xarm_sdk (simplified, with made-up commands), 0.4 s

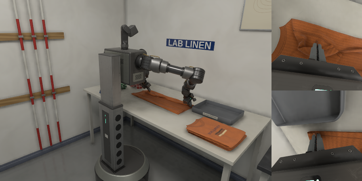R 526 -405 28, 53 0 -85, -85 0 -53, 4. L 479 95 67, 64 0 -77, -1 -100 0, 4. Base. Camera -986 -1258 736, 64 69 -32, 73 -68 1
right.set_servo_cartesian([525.9, -405.0, 27.9, -148.1, 0.1, -89.9])
right.set_gripper_position(29)
left.set_servo_cartesian([479.2, 95.1, 67.1, 179.9, -40.0, -0.2])
left.set_gripper_position(27)
base.move(0.0, 0.0, 0.0)

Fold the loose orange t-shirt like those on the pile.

right.set_servo_cartesian([526.0, -404.9, 28.1, -148.1, 0.1, -89.9])
right.set_gripper_position(7)
left.set_servo_cartesian([470.6, 94.6, 39.0, 180.0, -40.9, -0.3])
left.set_gripper_position(4)
base.move(-0.1, 0.0, 0.0)
